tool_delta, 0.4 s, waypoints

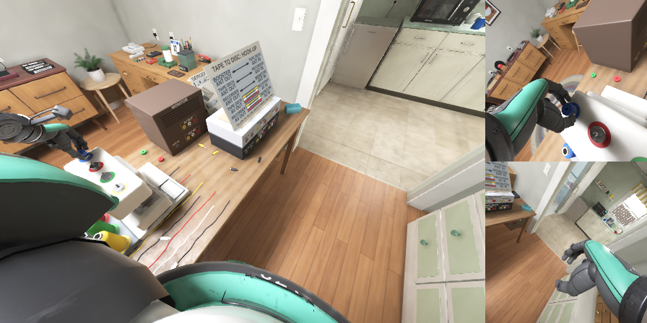R 475 100 62, 5 99 13, 33 -14 93, 44, tips 16 17 125, 24 76 125, 6 76 125, -10 40 66, -21 39 59. L -538 381 363, 0 100 -1, 46 -1 -89, 30, tips 15 -24 124, 24 -69 125, 7 -69 125, -10 -40 66, -22 -39 60. Base. Head 20 48. Camera 644, -1 77 64, 100 2 0

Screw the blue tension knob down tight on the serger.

R500500500500500500501t500500500i500500500m500500500r500500499l500500500 L498496499501500419499t500500500m500500500r500500500l500500500
